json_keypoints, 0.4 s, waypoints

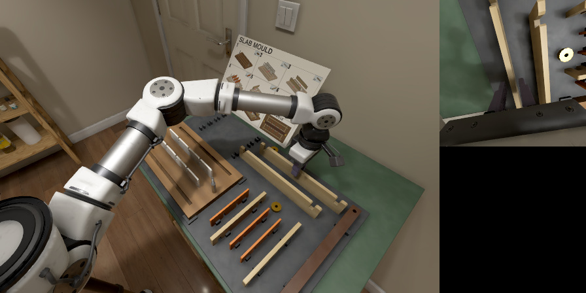R 822 -95 67, -1 0 -100, -100 -1 1, 26. Base. Camera 412 -240 596, 40 53 -74, 77 -64 -4
{"arm": {"points": [823.0, -95.6, 187.3, 845.3, -95.0, 67.2, 798.9, -95.3, 67.5]}, "base": [0.0, 0.0, 0.000]}

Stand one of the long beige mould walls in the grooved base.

{"arm": {"points": [822.9, -95.5, 179.3, 832.3, -95.1, 59.3, 811.9, -95.2, 59.4]}, "base": [-0.1, 0.0, 0.000]}
